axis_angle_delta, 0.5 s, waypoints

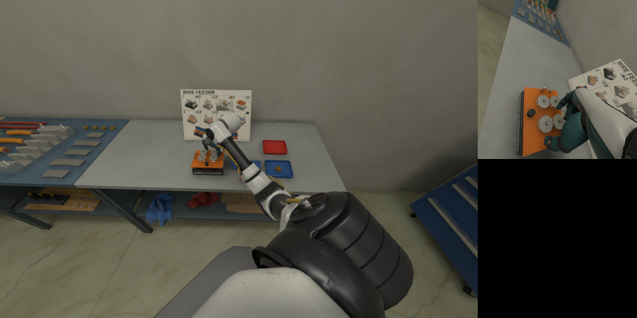R 546 -339 130, 0 0 -100, 98 19 0, 38, tips 15 10 125, 15 84 125, 6 43 74, -10 40 66, -22 40 59. Base. Head -43 47. Camera 52 -59 675, 50 -46 -73, -68 -74 0

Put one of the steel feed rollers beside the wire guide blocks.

position: 0.0 0.0 -2.3; rotation: 0.28 0.01 -0.96 0.1; gripper: 2.9; thumb: 0.0 0.6 0.0; index: 0.0 -0.8 0.0; middle: 0.0 0.0 0.0; ring: 0.0 0.0 0.0; little: 0.0 0.0 0.0
base: 0.0 0.0 0.0
